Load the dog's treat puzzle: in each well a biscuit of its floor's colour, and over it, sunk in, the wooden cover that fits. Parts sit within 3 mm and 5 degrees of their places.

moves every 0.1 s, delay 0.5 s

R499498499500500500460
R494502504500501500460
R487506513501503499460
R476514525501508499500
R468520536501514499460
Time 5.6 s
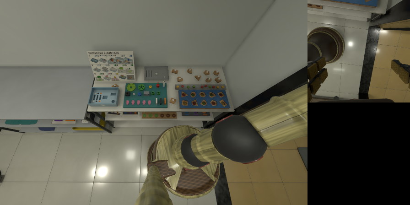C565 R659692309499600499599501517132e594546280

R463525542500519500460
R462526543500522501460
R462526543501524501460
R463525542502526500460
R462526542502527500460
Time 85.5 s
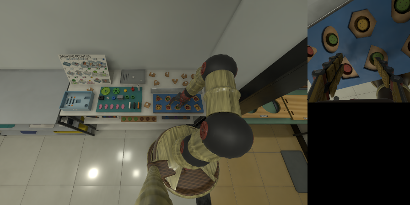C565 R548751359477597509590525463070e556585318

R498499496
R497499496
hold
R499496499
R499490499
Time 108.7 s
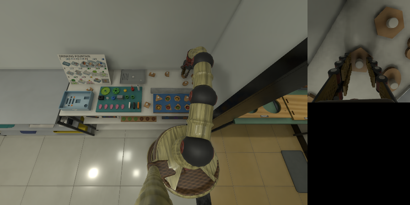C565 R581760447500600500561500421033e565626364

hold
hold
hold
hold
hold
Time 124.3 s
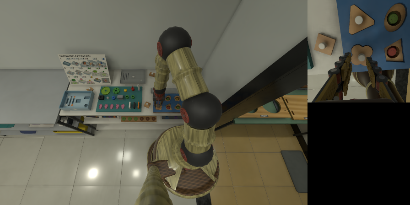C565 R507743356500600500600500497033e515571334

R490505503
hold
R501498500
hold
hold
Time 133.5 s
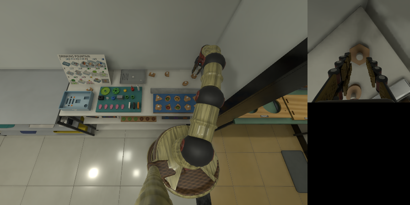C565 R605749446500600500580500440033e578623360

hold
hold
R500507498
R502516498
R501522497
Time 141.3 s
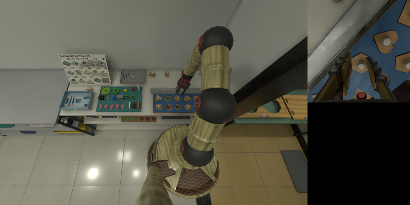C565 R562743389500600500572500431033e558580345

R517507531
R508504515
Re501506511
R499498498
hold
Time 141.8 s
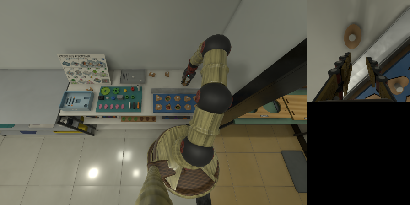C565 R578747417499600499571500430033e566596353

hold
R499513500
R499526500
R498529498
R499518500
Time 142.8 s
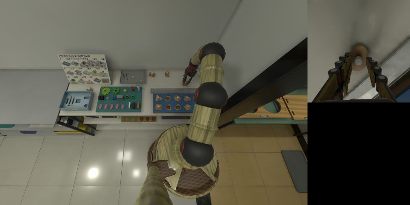C565 R581758423500600500571500430033e567607357

hold
hold
hold
hold
hold
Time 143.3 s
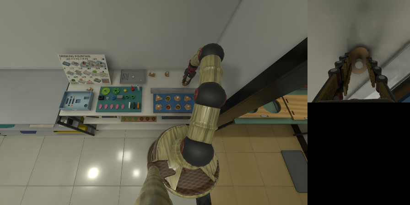C565 R581760423500600500571500430033e567608358

hold
hold
hold
hold
hold
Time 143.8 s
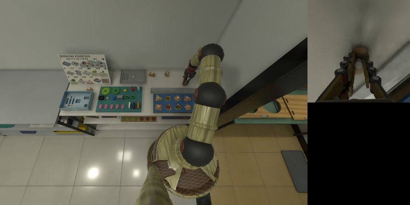C565 R581760423500600500571500430016e567608358

R495488495
R489479489500498500500
R476474478500494499500
R465478466500491500500
R458484459500489500500
R457488459499487500500
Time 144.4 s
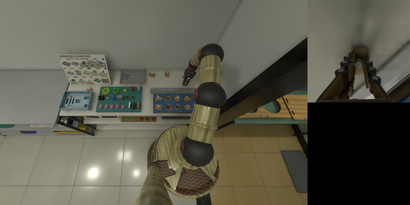C565 R581760423500600500571500430015e567607358

R457492459499486500500
R457493459499486500500
R457492458499486501500
R457491458499486501500
R457491458499487501500
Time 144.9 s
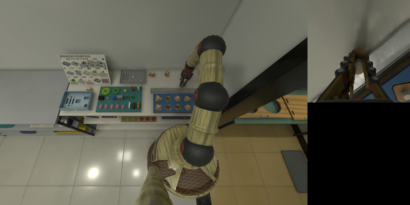C565 R567750409500600501580500440015e557590352

R459493460499489500500
R468497469500492500500
R479502479500495501500
R491503490
R498501496
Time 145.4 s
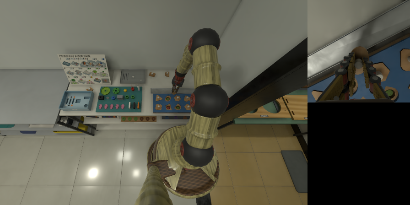C565 R546747388500600500592500461015e544580345

hold
hold
hold
hold
hold
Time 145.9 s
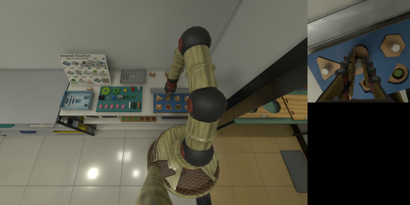C565 R534747377500600500596500471015e537578343

R502499500
hold
hold
hold
R501502499500499500500
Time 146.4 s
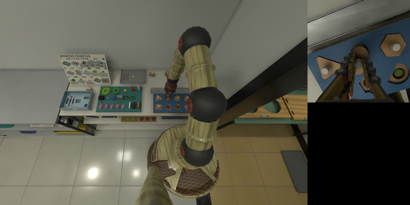C565 R534747377500600500596500471015e537578343

R501507499
R501509499
R501508500
R501506500
R501505499
R500504499
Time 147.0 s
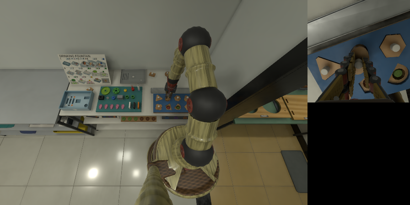C565 R534748377500600500596500471015e537579344

R500503499500500500510
R501502499
R501500499
hold
hold
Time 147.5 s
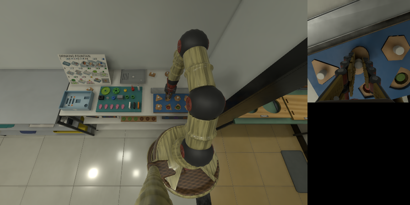C565 R534752377500600500596500471015e537582345

hold
hold
hold
R501486499500500500508
R501473500500501500500
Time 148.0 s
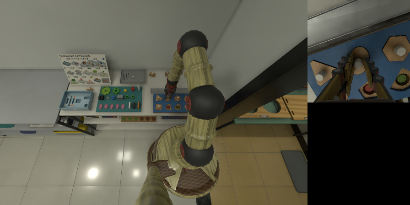C565 R534753377500600500596500471025e537583346

R501470507501504500500
R501479515500508500500
R501491535500513500500
R502498554500519500500
R502502564500523500500
R503502565500526500500
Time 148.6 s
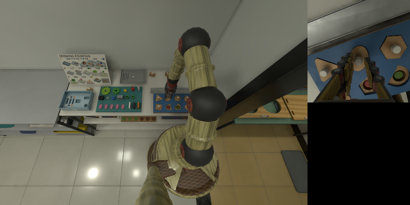C565 R535745378500600500595500469028e538577342

R502502564500527501500
R503501564501528501500
R502501564501528500500
R503502564501527500500
R502502564502525500500
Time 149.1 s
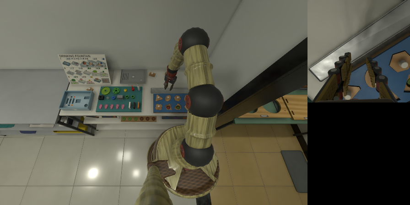C565 R535745403500600499580499440033e538585349

R502503562502523500500
R501504550502517500500
R501506534501511500500
R501503516502505500500
hold
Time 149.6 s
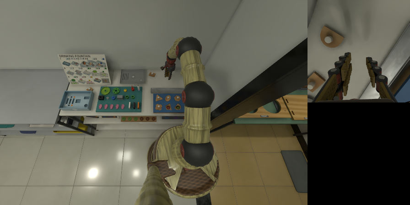C565 R536747436500600498543499410033e540604360

hold
hold
hold
hold
R500499500
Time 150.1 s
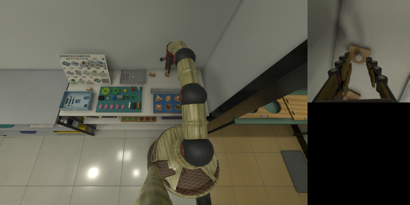C566 R536749452500600499526499403033e540619364

R500499499
hold
hold
hold
R500508499
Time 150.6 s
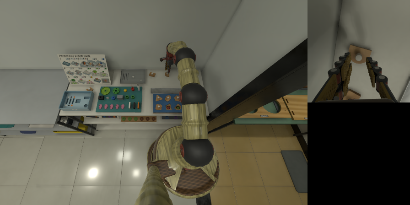C565 R536749452500600500526500403033e540619364

R499517499
R499523498
R500518499
R501514498
R501509498
R500503499
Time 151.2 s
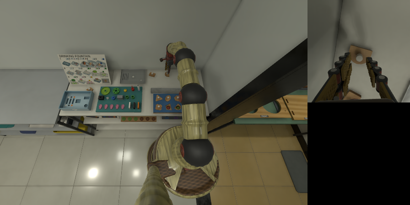C565 R536753452500600500526500403033e540623365

hold
hold
R500501498500500500476
hold
hold
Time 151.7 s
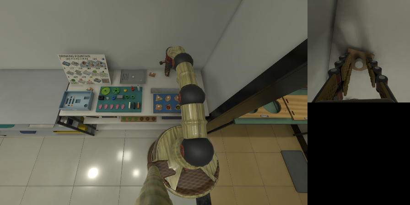C565 R536760452500600500526500403033e540629366

hold
hold
hold
hold
hold
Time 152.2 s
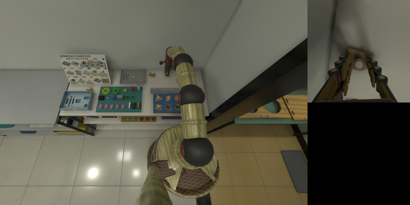C565 R536760453500600500526500403033e540630366

hold
hold
hold
hold
R502490489500497500500
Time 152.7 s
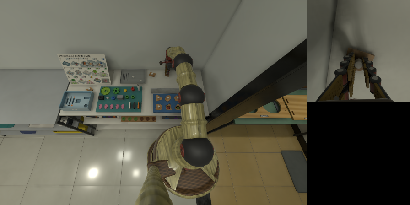C565 R536760452500600500526500403016e540630366

R504482478500492500500
R508477461501481500500
R511481447500471500500
R513485441499465500500
R512487444498463499500
R512489448498461499500
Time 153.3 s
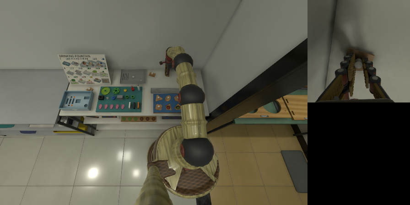C565 R536760451500600500527500404015e540628365

R511490450498461499500
R510490452499461499500
R510489453499461499500
R510489453499461500500
R510489454499461500500
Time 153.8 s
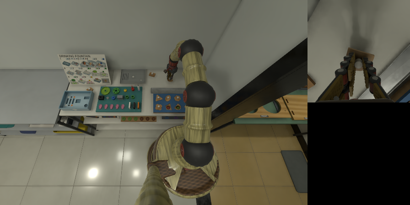C565 R542751425500600501574501433015e543597356

R510490454499461499500
R510490453499461499500
R510490452499461499500
R510489451500461500500
R511490448500461500500
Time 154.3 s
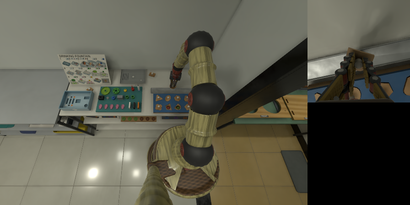C565 R547746401500600501600500495015e547583348

R511492446499462499500
R511500447499465499500
R510507452499469499500
R507516466499476500500
R504519481500484500500
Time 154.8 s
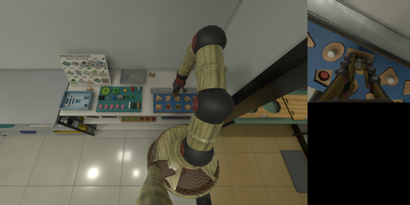C565 R552741377500600501580500559015e550573338

R501514492500492500500
hold
Re500500515
Re500500515
hold
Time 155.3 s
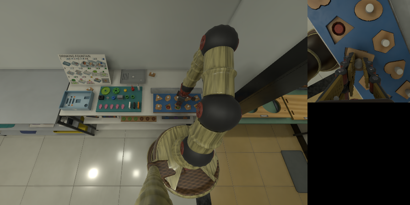C565 R556745356500600500539500592015e554574336

R501499499500500500500
hold
hold
hold
R499502499
